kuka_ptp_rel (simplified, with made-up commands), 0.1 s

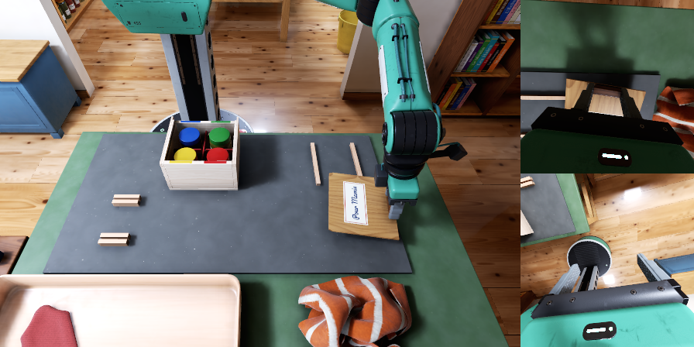R joints 122 65 -86 122 -60 110 -117, 405 -304 360, 0 0 -100, 0 -100 0, 110. L joints 92 56 -103 62 84 -80 91, 686 598 69, 3 20 -98, 99 -12 0, 49. Torso joints 536. Camera 1045 309 624, -61 0 -79, -2 100 1

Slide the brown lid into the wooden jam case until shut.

R: PTP_REL {A1 0.04, A2 -0.03, A3 0.01, A4 -0.06, A5 0.04, A6 0.04, A7 -0.01}
L: PTP_REL {A1 1.50, A2 2.46, A3 0.54, A4 5.37, A5 -0.35, A6 -0.29, A7 -6.58}
L: GRIP(39.4)
